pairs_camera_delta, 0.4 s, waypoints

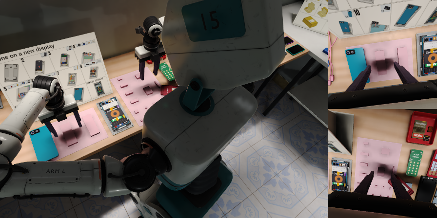R -73 -164 1020, -12 58 81, 84 -37 39, 62. L -391 79 865, -11 58 81, 84 -38 39, 85. Base. Camera 1665, 12 -58 -81

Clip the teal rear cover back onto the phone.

R: position x=+0 y=+0 z=+0 rotation rx=-0.2 ry=-0.3 rz=+0.1 | L: position x=-76 y=+36 z=-29 rotation rx=-0.1 ry=-0.2 rz=+0.0 | base forward=+0 left=+0 turn_left=+0.0
